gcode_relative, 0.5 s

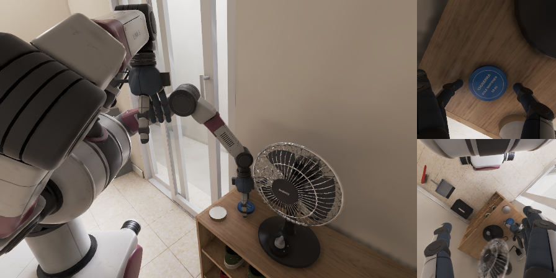R 460 -25 471, 0 0 -100, 0 100 0, 126, tips 0 -75 145, 23 74 147, 0 74 147, -23 74 147. L 746 177 22, 8 -2 -100, -25 -97 0, 94, tips 0 60 146, 23 -102 130, 0 -52 148, -23 -102 130. Camera 623 -503 629, -4 92 -39, 100 2 -5

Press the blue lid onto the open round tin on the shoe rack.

T2 G91 G1 X0.8 Y0.5 Z-9.1 A0.0 B0.0 C0.0 S97.6
T2 M100 (thumb) 0.0 4.8 -2.7
T2 M100 (index) 0.0 -0.5 -1.0
T2 M100 (middle) 0.0 -22.4 -2.1
T2 M100 (ring) 0.0 -4.0 -3.0
